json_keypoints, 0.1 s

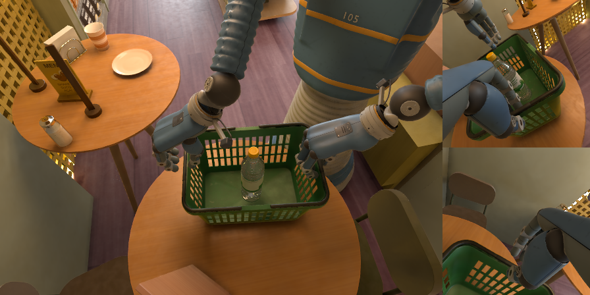R 870 -161 267, 0 0 -100, 65 -76 0, 27, tips 27 48 198, 37 102 199, 7 102 199, -22 103 194. L 593 158 231, 0 0 -100, -65 76 0, 14, tips 26 -54 198, 37 -93 200, 7 -93 200, -22 -92 194. Camera 1107 243 994, -40 -39 -83, -62 78 -7
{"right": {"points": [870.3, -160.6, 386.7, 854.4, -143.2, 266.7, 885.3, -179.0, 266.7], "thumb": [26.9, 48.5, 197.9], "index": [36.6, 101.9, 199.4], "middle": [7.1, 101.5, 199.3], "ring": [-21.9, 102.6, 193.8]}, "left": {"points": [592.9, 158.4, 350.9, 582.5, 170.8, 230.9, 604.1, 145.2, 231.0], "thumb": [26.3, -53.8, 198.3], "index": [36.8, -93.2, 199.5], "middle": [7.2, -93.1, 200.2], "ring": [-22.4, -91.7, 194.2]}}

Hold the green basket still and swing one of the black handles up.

{"right": {"points": [871.4, -161.4, 372.0, 855.3, -143.9, 252.0, 886.4, -179.9, 252.0], "thumb": [26.8, 48.4, 198.0], "index": [36.5, 101.5, 199.5], "middle": [7.1, 101.3, 199.3], "ring": [-21.9, 102.8, 193.8]}, "left": {"points": [593.1, 158.7, 350.7, 586.8, 165.9, 230.7, 599.8, 150.7, 230.7], "thumb": [26.6, -59.2, 197.0], "index": [36.7, -91.6, 199.0], "middle": [7.3, -91.5, 199.8], "ring": [-22.1, -89.5, 193.4]}}
